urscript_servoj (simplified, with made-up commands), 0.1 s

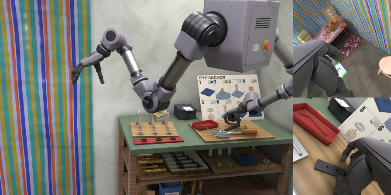R joints -44 35 96 -10 -18 56, 232 -478 31, 3 0 -100, 96 -27 3, 20, tips 15 22 108, 23 70 110, 5 44 74, -11 40 66, -27 38 59. L joints 26 2 115 -26 -109 32, 507 353 383, 5 0 -100, -68 -73 -4, 96, tips 15 12 123, 26 -105 124, 5 -106 125, -16 -106 122, -40 -102 103. Torso joints 766. Base. Camera -596 1169 704, 65 -70 -28, -73 -69 3
right: servoj([-0.7648, 0.6106, 1.6737, -0.1682, -0.3181, 0.9784])
right: rq_move(203)
right: set_thumb([0.015, 0.022, 0.108])
right: set_index([0.023, 0.070, 0.110])
right: set_middle([0.005, 0.044, 0.074])
right: set_ring([-0.011, 0.040, 0.066])
right: set_little([-0.027, 0.038, 0.059])
left: servoj([0.4571, 0.0323, 2.0035, -0.4533, -1.9027, 0.5563])
left: rq_move(0)
left: set_thumb([0.015, 0.012, 0.123])
left: set_index([0.026, -0.105, 0.124])
left: set_middle([0.005, -0.106, 0.125])
left: set_ring([-0.016, -0.106, 0.122])
left: set_little([-0.040, -0.102, 0.103])
set_torso([0.766])
set_base([0.000, 0.000, 0.0000])

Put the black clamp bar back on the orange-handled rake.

right: servoj([-0.7624, 0.6105, 1.6698, -0.1634, -0.3120, 0.9649])
right: set_thumb([0.016, 0.022, 0.108])
right: set_ring([-0.012, 0.040, 0.065])
right: set_little([-0.027, 0.038, 0.058])
set_base([0.000, 0.000, -0.0002])
